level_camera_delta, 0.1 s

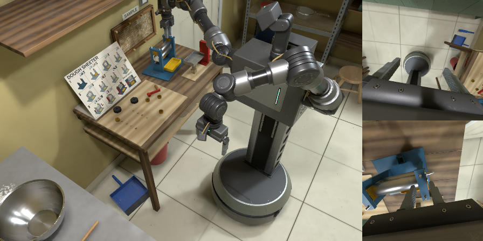R -138 1013 1742, 0 100 -1, 46 0 89, 34. L 75 885 691, 0 100 0, -75 0 66, 110. Base. Camera 1213, -4 73 68, 100 5 0

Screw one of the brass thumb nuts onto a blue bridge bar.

R498469478500498500500 L500500500 B500500500
